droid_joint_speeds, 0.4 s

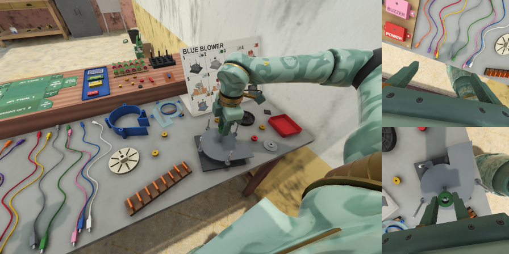R joints 107 72 -104 126 -123 101 132, 389 -320 137, 0 -1 -100, -94 35 0, 31. L joints 110 64 -80 105 154 -139 96, 448 347 292, 0 0 -100, 0 -100 0, 110. Torso joints 308. Base. Head -31 47. Camera 146 -41 523, 58 -35 -73, -51 -86 0

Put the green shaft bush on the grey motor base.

[-0.14, -0.01, -0.03, -0.02, -0.06, -0.15, 0.08, 0.81, 0.00, 0.00, 0.00, 0.00, 0.00, 0.00, 0.00, 0.00, 0.000, 0.000, 0.000, 0.000, 0.00, 0.00]
